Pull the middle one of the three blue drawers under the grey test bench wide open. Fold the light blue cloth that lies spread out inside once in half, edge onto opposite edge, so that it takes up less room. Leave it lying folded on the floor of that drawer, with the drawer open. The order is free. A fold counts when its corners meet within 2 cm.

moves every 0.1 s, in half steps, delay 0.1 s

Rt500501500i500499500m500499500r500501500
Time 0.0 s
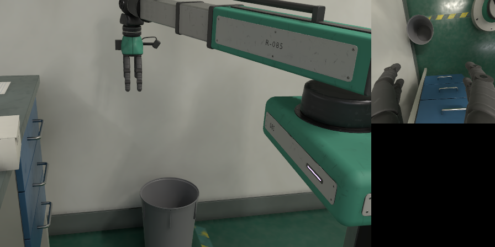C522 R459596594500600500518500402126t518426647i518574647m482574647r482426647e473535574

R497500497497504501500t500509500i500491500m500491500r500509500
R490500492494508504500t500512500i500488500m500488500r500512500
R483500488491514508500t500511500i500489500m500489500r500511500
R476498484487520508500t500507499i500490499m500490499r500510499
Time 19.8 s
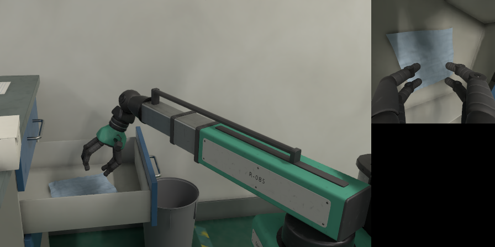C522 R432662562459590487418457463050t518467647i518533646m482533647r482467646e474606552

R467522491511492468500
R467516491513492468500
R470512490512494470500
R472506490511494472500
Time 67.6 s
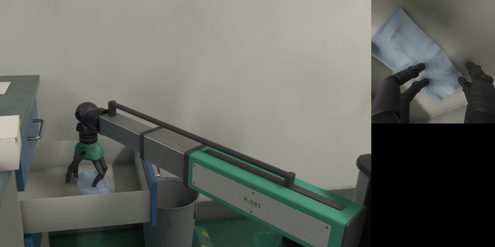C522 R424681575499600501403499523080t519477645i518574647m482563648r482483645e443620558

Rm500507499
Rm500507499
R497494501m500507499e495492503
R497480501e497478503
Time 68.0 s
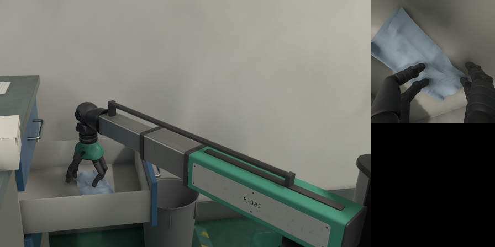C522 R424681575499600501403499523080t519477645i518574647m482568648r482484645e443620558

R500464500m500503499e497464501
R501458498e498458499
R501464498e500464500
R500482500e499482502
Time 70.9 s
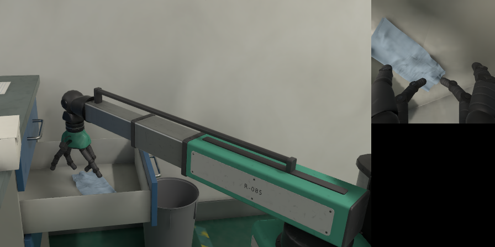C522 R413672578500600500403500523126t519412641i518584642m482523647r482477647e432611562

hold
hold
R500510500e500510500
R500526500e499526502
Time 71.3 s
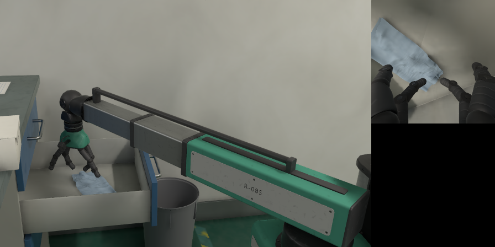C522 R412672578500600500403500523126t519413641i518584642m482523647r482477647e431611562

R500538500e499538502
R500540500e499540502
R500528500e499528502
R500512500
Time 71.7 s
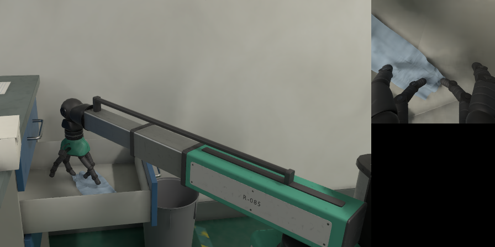C522 R412680578500600500403500523126t519413641i518584642m482523647r482477647e431618562

hold
hold
Rm500492501r500507502
Rm500485496r500514496
Rm500484495r500515496
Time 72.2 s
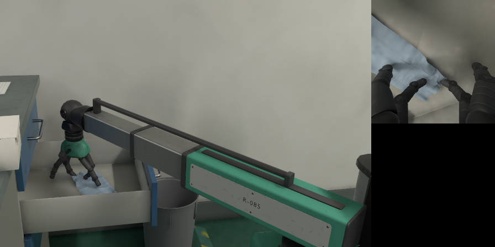C522 R412681578500600501403500523126t519413641i518584642m482521647r482479646e431619562

Rm500484494r500515495
Rm500488496r500513496
Rt500499500m500490496r500511496
hold
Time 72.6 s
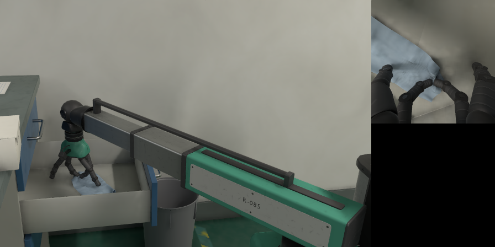C522 R412681578500600500403500523126t519413640i518584642m482507643r482492644e431619562

hold
hold
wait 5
R501500498507500498500
R501498498514500496500
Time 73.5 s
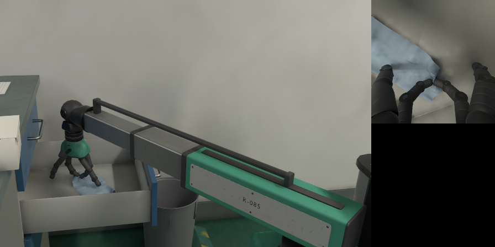C522 R412681578500600501403500523126t519412640i518584642m482508644r482492644e431619562

R501496496518500496500
R501494496523500495500
R503492497523500495500
R505492497523500495500
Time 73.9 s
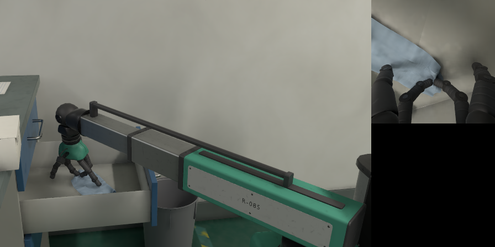C522 R412680578504599516403500523126t519412640i518584642m482508644r482492644e430619554

R506490496523500495500
R508488494523500495500
R510486495523500493500
R512484496523500495500
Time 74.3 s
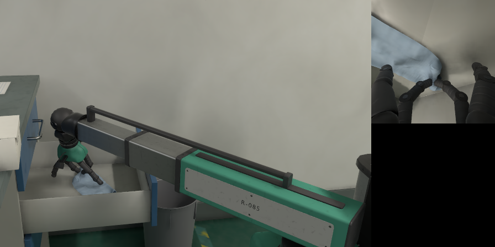C522 R414677578507594532403500523126t519412640i518584642m482508644r482492644e430619544

R514482496520500496500
R512484496518500496500
R505490497
hold
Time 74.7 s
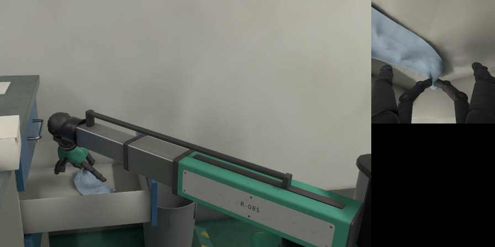C522 R417674577510588546403500523126t519412640i518584642m482508644r482492644e431619536

hold
hold
hold
R504500499501510503500
R509500499501518504500
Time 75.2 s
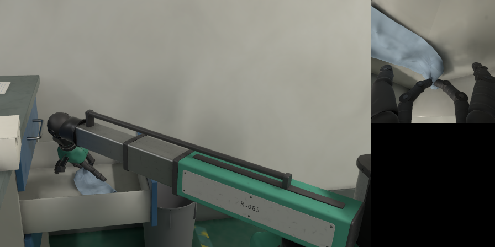C522 R417673577511588546403500524126t519412640i518584642m482508644r482492644e431619535

R511502499502524507500
R511500499502526507500
R511500499502526507500
R511500499502528507500
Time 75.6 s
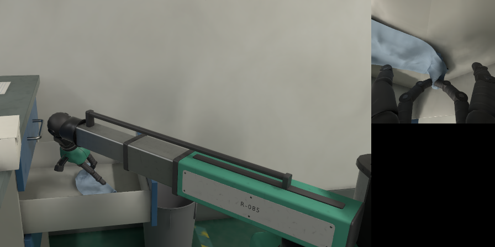C522 R419673577515588544409495541126t519412640i518584642m482508644r482492644e431619536

R513500500503528505500
R513500500504528506500
R513500500504526506500
R513498500504526506500
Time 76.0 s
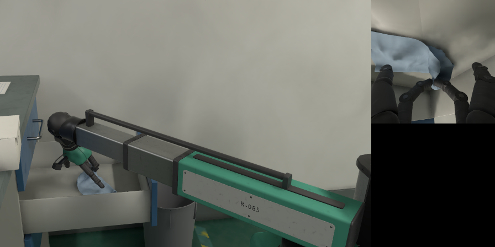C522 R422674577520588543420489559126t519412640i518584642m482508644r482492644e431619536

R510498501504524506500
R508498501503522505500
R506498500501512503500
hold
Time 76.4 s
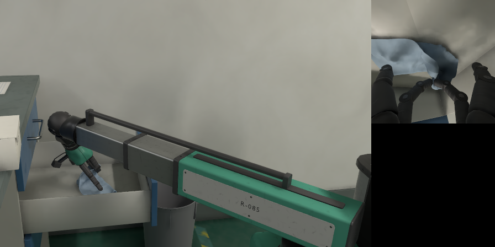C522 R424673577524588541432485572126t519412640i518584642m482508644r482492644e431619537

hold
hold
R500496500
R500482500e498484499
R500466500e498466499
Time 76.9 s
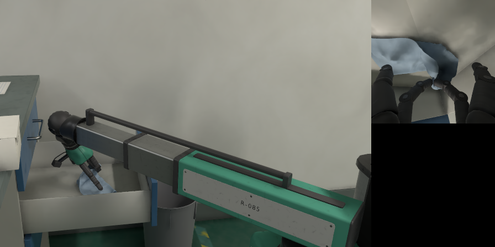C522 R425672577524588542432484572126t519412640i518584642m482508644r482492644e431619537

R500456500e498458499
R500458500e498458499
R500468500e498468499
hold
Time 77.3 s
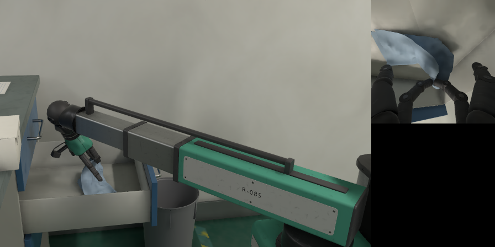C522 R425664577524588542432484571126t519412640i518584642m482508644r482492644e431611537

R500498500
hold
hold
hold
R501498485
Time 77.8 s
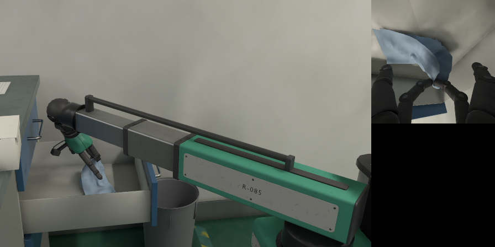C522 R425663577524588542432484571126t519412640i518584642m482508644r482492644e431609537

R504498470
R506500456
R507502448
R507500441
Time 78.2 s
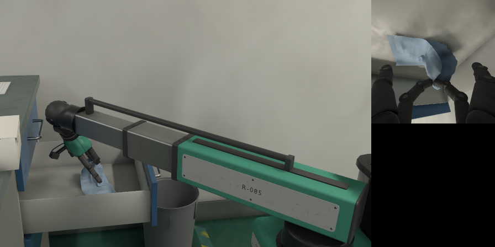C522 R426663570524588542432484572126t519412640i518584642m482508644r482492644e432609532

R506500443
R505500453
R506500464
R504500480
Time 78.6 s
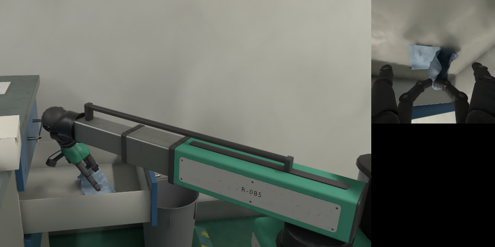C522 R427663558524588542432484571126t519412640i518584642m482508644r482492644e434609521

R500500494
hold
hold
hold
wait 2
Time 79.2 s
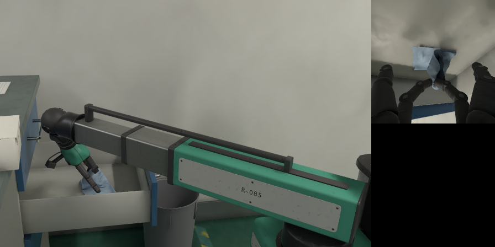C522 R427663557524588542432484571126t519412640i518584642m482508644r482492644e434609519

R501498517501502498500
R503496535503502497500
R502496549503500497500
R502496556
